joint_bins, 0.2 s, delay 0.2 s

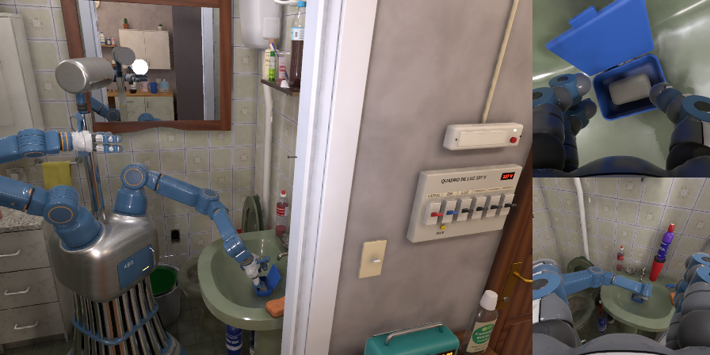R joints -49 -49 -18 133 29 35 31, 243 -96 1370, 47 88 -7, 89 -46 4, 115, tips 0 -72 116, 15 70 117, -15 70 117. L joints 34 97 70 68 40 -85 -23, 644 242 762, 31 46 -83, 45 -84 -30, 54, tips 0 39 116, 15 -38 117, -16 -38 117. Torso joints 172. Camera 1213 -850 1701, -43 83 -37, 88 47 4

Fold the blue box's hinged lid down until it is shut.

128 128 128 128 128 128 128 255 128 128 128 128 128 128 128 128 128 128 122 124 130 134 137 83 141 128 129 128 128 127 128 128 127 128 128
